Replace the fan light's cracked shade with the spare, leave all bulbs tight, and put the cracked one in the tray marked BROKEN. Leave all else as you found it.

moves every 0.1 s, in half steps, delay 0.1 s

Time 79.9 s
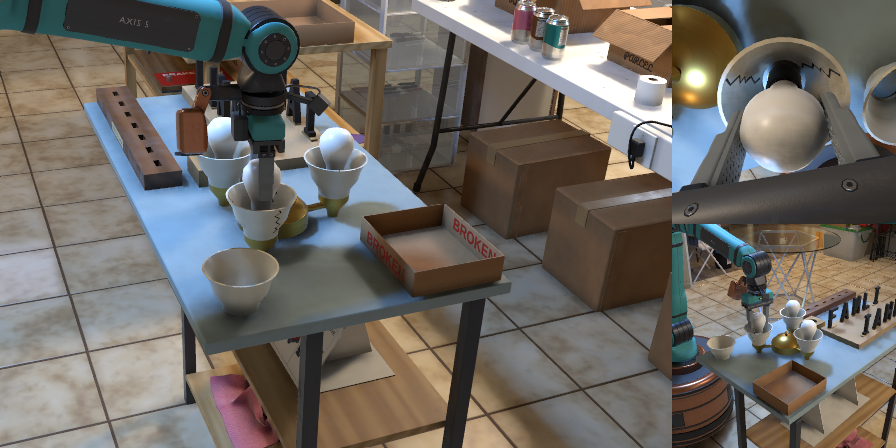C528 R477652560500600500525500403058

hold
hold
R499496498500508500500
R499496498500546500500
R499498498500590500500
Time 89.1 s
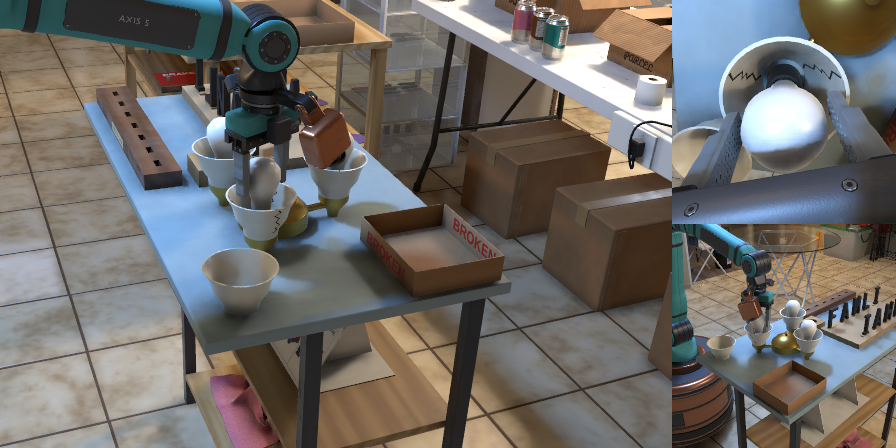C528 R477651560500600500568500573068

R498498501500502500496
R497498500500500500500
R497498500500500500496
hold
R499498498500500500496
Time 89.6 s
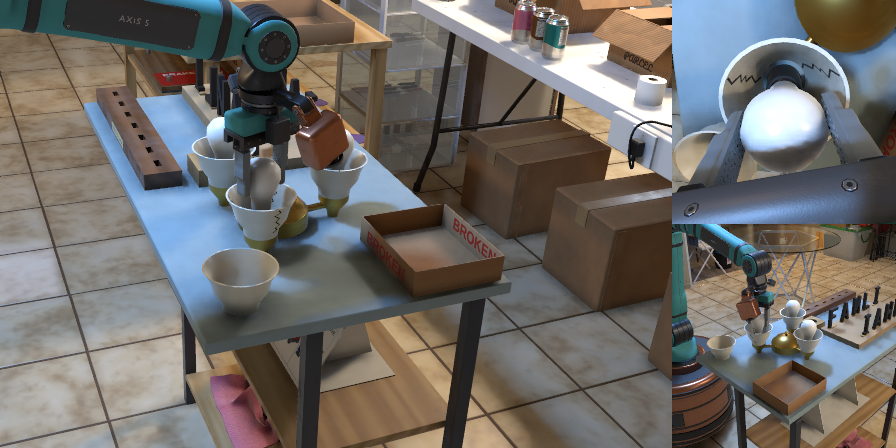C528 R477651560500600500570500571060

hold
R499498498500500500496
hold
R499498498500492500496
R499498498500454500500
R499498498500408500500
R499496498500376500500
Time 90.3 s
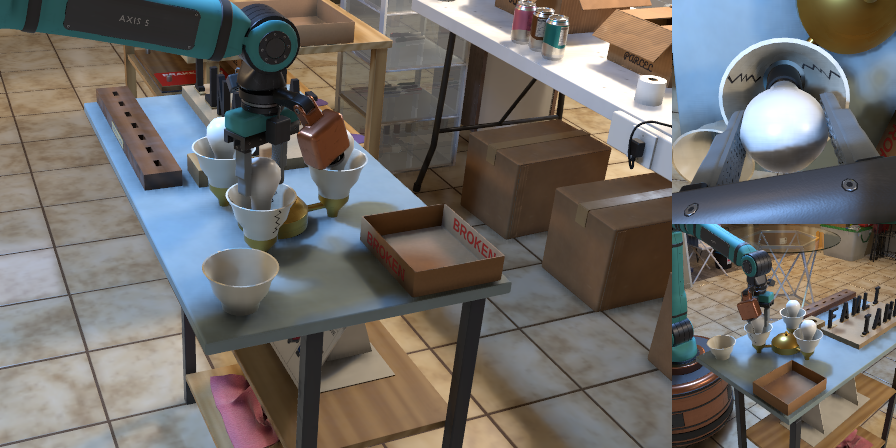C528 R477651560500600500565500576057

R500496500500366500500
R500496500500364500500
R500496500500362500500
R499496498500362500500
R499496498500362500500
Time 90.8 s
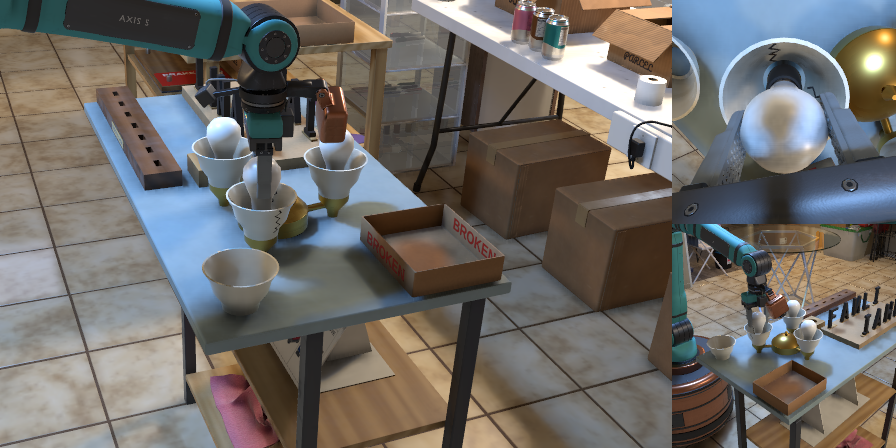C528 R477651560500600500472500596057

R497496500500362500500
R498496501500362500500
R498496501500364500500
R498496501500364500500
R497496500500362500500
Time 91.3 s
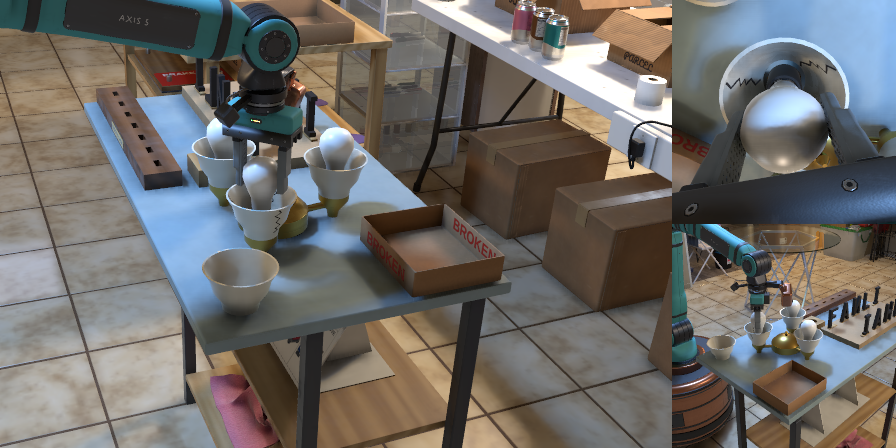C528 R477651560500600500403500524057

R497496500500362500500
R497496500500362500500
R497496500500364500500
R497496500500364500500
R497496500500362500500
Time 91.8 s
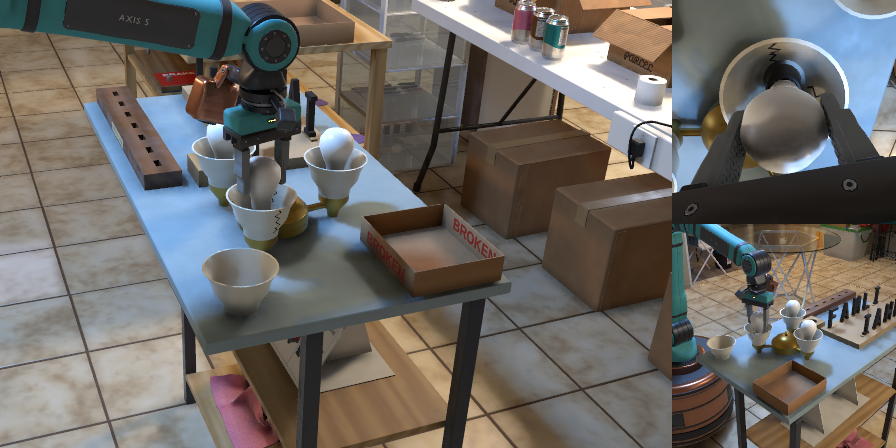C528 R477651560500600500430500428057

R497496500500362500500
R497496500500370500500
R497492500500410500500
R497488500500454500500
hold
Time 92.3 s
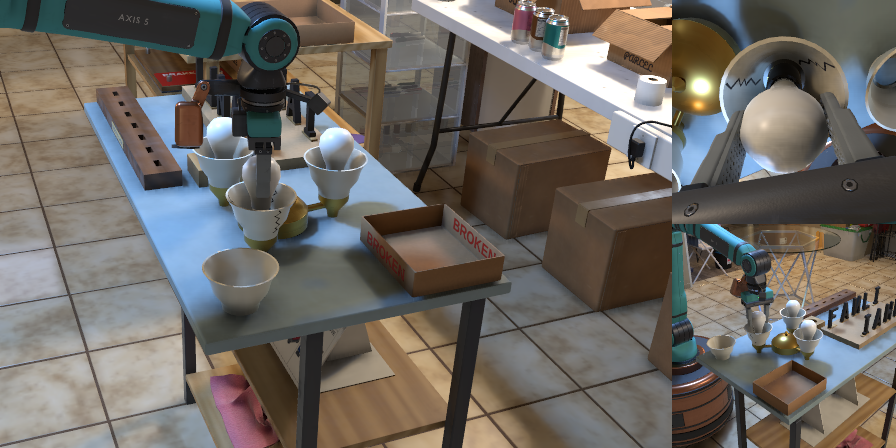C528 R477650560500600501519501402057

hold
hold
hold
R500472500
R500446503500502500500
R503416513502516499500
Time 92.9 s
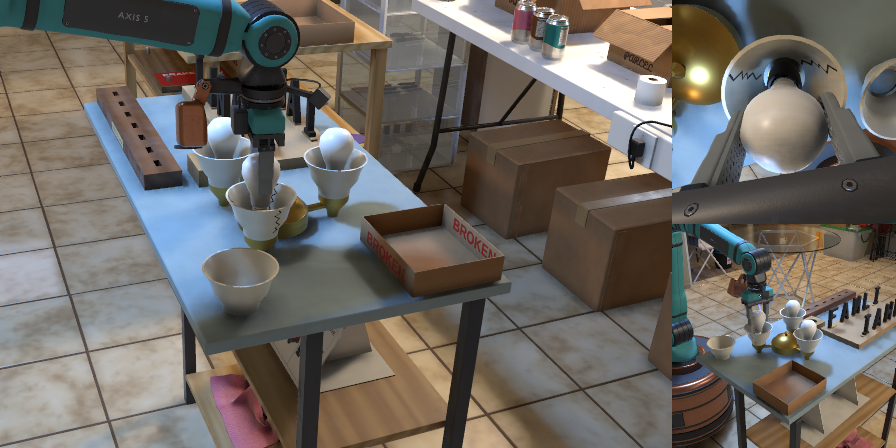C528 R477649560500600500525500403057

R506404528504536499500
R516404551509564498500
R523412568513586500500
R525420582517600502500
R525422584518606504500
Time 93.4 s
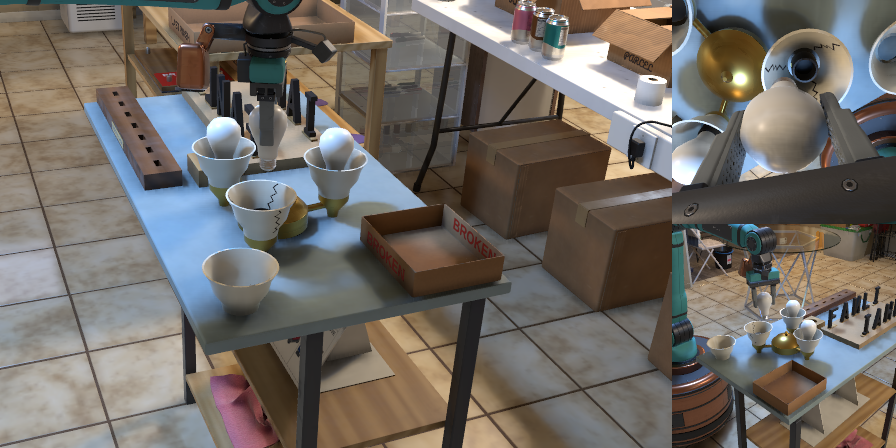C528 R480630568501600504493504400057

R525422584519606505500
R525422584519606508500
R526422586520606510500
R526424586520604513500
R524430580521600514500
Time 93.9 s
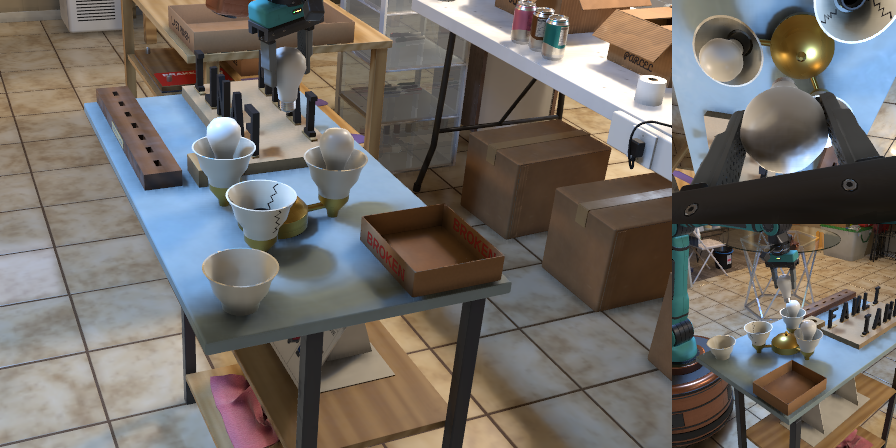C528 R486613587504599515423512438057

R522442574519590515500
R517464558517570512500
R512484539512550509500
R505496519506528505500
hold
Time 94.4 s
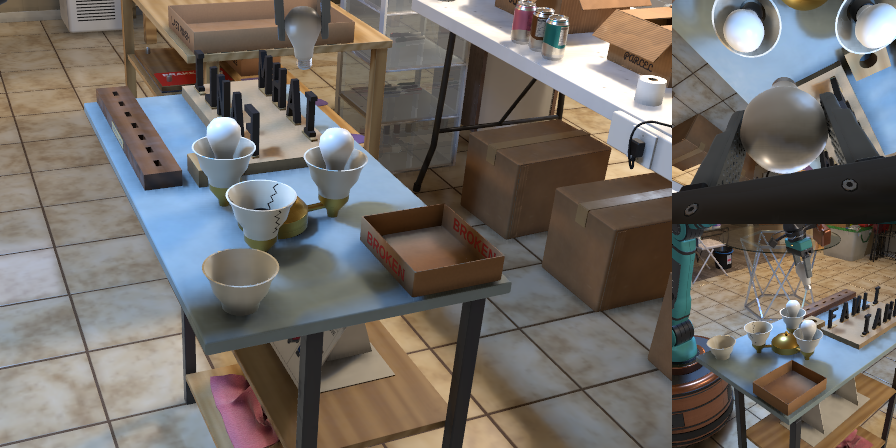C528 R490603602506597524400507496057

hold
hold
R481514512497500500500
R462532527493500501500
R434556546490502503500
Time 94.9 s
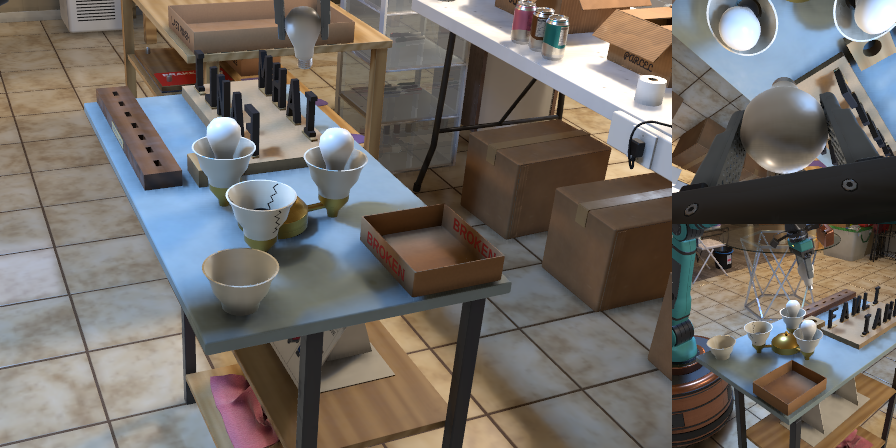C528 R489604604506597524400506502057

R417570559485502504500
R401582569484504505500
R395586574484502505500
R395590574482504506500
R397590572482504506500
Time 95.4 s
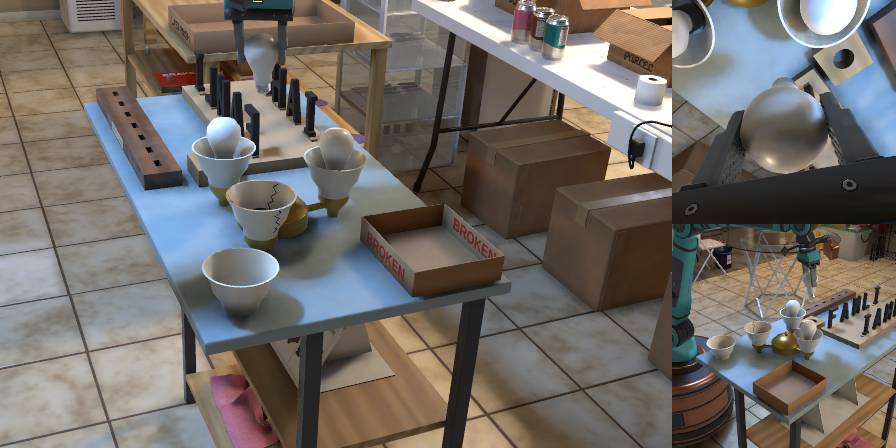C528 R470621618504599513400504503057

R403588570484504505500
R411584564486502505500
R430572547491502505500
R454558528492502503500
R477534513
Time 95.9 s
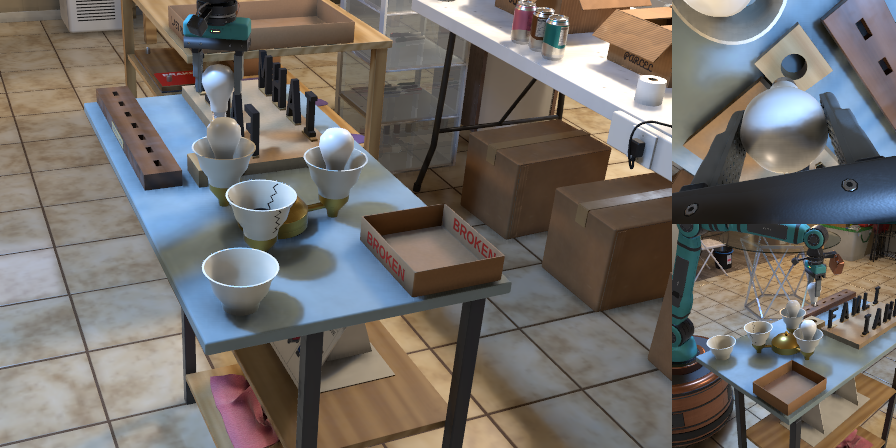C528 R452640632501600501400501505057

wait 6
R500496497
hold
hold
R499522496
R498548497
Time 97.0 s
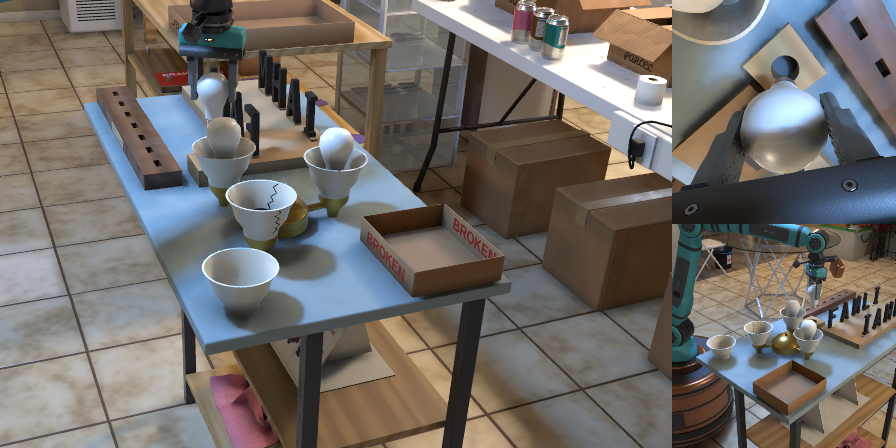C528 R450644633500600500400500506057

R498572497
R499580498
R499578498
R500572497
R498558497
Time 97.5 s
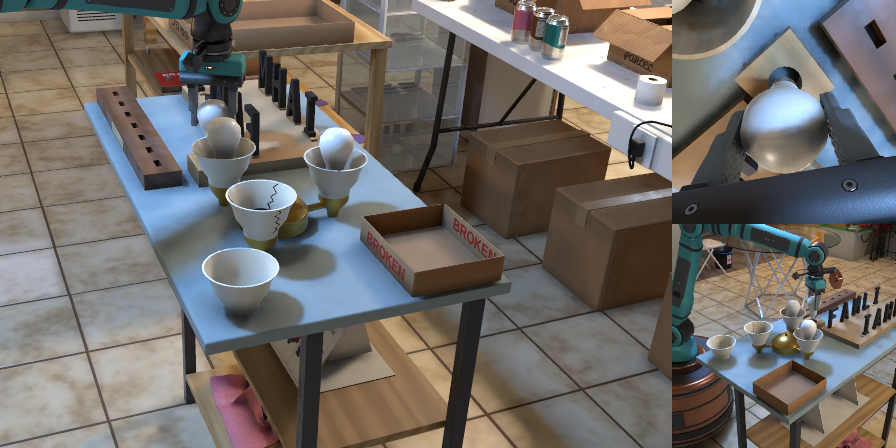C528 R450658633500600500400500506057

R499542496
R498522497
hold
hold
hold
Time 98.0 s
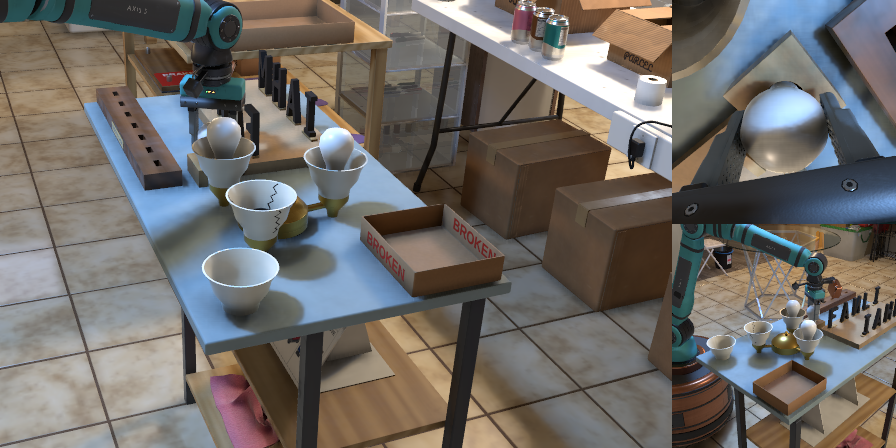C528 R450667633500600500400500506057

R500498497500500500522
hold
hold
R499496498
hold
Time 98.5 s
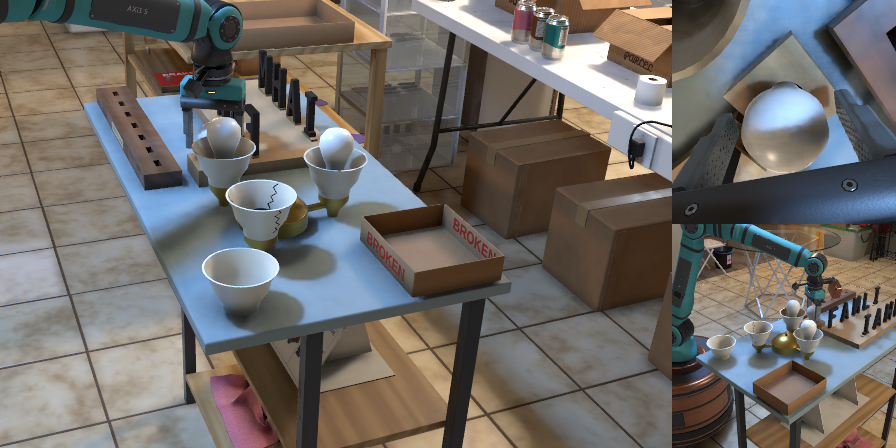C528 R450667633500600500400500506079

hold
R499470498
R499442498
R499400498
R499376496502500499500
